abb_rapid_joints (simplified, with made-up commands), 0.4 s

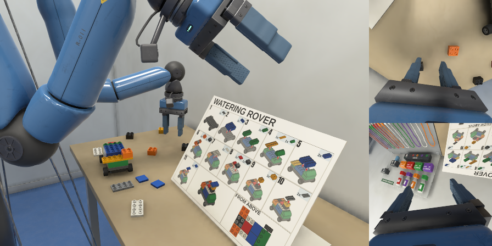R joints 4 12 141 0 -98 -32, 551 -249 410, 81 -6 -58, -25 86 -44, 94. L joints 15 1 105 0 -107 56, 428 305 95, -1 -1 -100, -94 33 0, 47. Torso joints 741. Base. Camera 432 -645 449, 4 95 -32, 100 -3 3
T_ROB_R: MoveAbsJ [4.0,11.5,140.5,-0.1,-97.5,-32.3], v10, fine, tool0;
T_ROB_R: g_MoveTo 94.0;
T_ROB_L: MoveAbsJ [14.6,1.3,105.3,0.4,-107.0,55.9], v10, fine, tool0;
T_ROB_L: g_MoveTo 46.6;
Set_torso [740.9];
Set_base [0.0,0.0,0.0];

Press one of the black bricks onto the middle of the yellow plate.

T_ROB_L: MoveAbsJ [18.6,9.1,91.7,0.4,-101.0,65.9], v200, fine, tool0;
Set_base [-0.1,0.0,0.0];
